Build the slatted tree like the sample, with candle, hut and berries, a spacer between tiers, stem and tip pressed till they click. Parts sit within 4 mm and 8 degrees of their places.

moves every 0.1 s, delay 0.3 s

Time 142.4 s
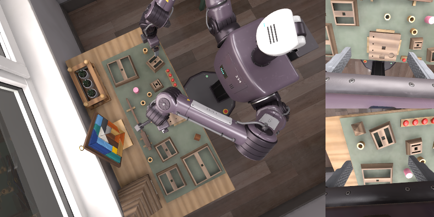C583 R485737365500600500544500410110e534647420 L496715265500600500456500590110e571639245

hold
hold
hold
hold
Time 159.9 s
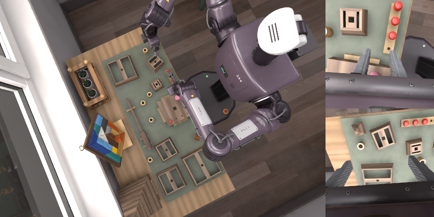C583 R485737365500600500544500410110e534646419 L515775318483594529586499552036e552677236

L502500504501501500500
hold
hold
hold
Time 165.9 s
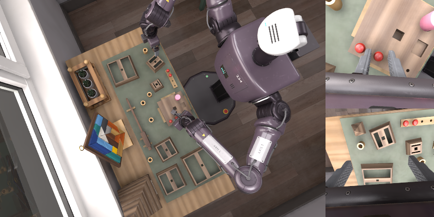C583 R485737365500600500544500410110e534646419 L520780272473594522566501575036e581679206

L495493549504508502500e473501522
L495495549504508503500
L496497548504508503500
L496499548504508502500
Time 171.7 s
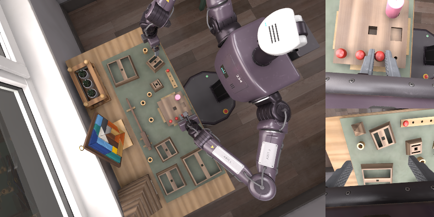C583 R486737365500600500544500410110e534647419 L530780275476585547590500544020e597686198

L501509501
L501509500
L501508500
L501504500
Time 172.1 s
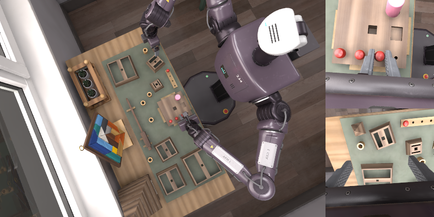C583 R486737365500600500544500410110e534647419 L530782275477585547590500544020e596686198

hold
hold
R501499500
R499499500499500500500
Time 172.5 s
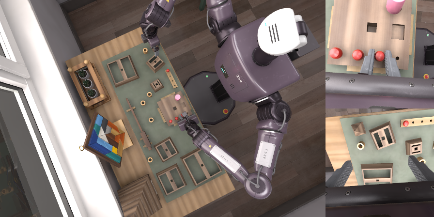C583 R486737365500600500544500410110e534647419 L530785275477585547590499544020e595688198

R497499501497500500500
R495500503495501501500 L501500500
R492500504493501501500
R489501504492500501500
R487502505490500502500
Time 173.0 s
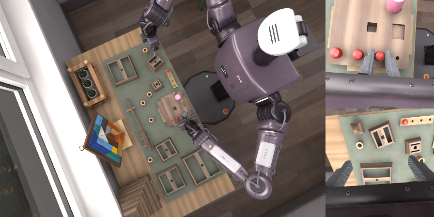C583 R484737365500600497544497410110e534647420 L530785275477585547590499544020e595688198

R485504505488500502500
R484506504487500502500
R484510501486499503500e500533517
R484513498485498503500e498540517
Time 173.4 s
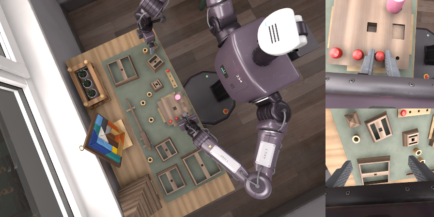C583 R479738367498598483544485411110e536654427 L530785275477585547590499544020e595688198

R483516494484496503500e495542513
R483520489484495504500e493544509
R484524482485494504500e489546505
R486526473486492505500e483549498
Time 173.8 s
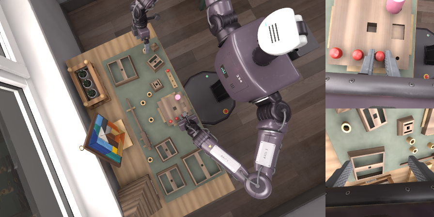C583 R471743367496592461547467418110e537669435 L530785275477585547590500544020e595688198

R488527465486490506500e481549492
R489526455487488507500e477546486
R492527449488486507500e474543479
R494523439489484509500e470539472
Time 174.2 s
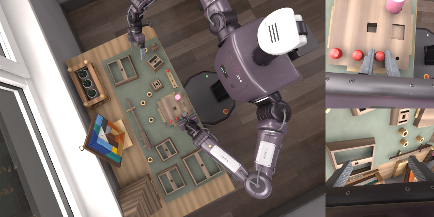C583 R463754357496580440558453433110e532688437 L530785275477585547590499544020e595688198

R499522435492483509500e468532466
R502518433494482510500e467524461
R504514432496481512500e467516457
R507511433497481514500e469511455
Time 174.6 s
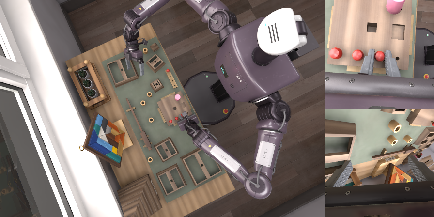C583 R460766333504568427576450457110e521707428 L530785275477585547590499544020e595688198

R508507436498481515500e472505454
R509505440500480516500e475498453
R509503446501481517500e476492453
R508501452502482517500e481488456
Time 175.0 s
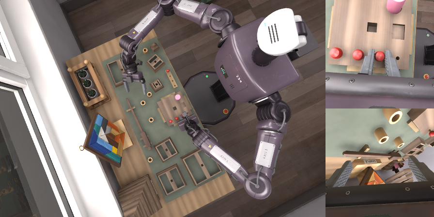C583 R461772303513565425592464485110e507715410 L530785275477585547590499544020e595688198

R507500458503483517500e485487458
R505498464503484516500e488485460 L501499500
R503497470503486515500e491484464
R501496475503488515500e494485469
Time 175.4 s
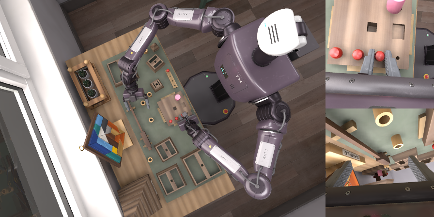C583 R465774280517570431598489514110e498712391 L530785275477585547590499544020e595688198

R500497480503490513500e496487473
R499497485502491511500e497488477
R499496489502493508500
R500496493502496506500
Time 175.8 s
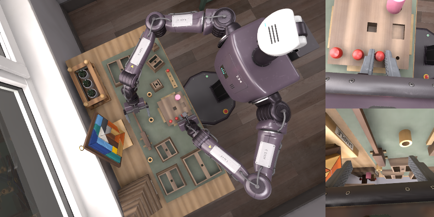C583 R466773267514577438593510534110e494705376 L530785275477585547590499544020e595688198

R501499497501498504500
R501499499
hold
hold
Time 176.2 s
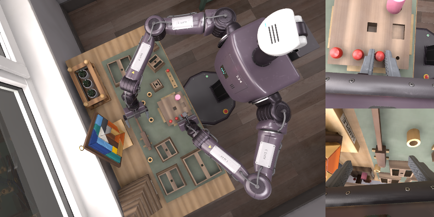C583 R465772262511580442588519543110e493700369 L530785275477585547590499544020e595688198

hold
hold
hold
R502499502
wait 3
R503503494500500500460 L501499500500500500511
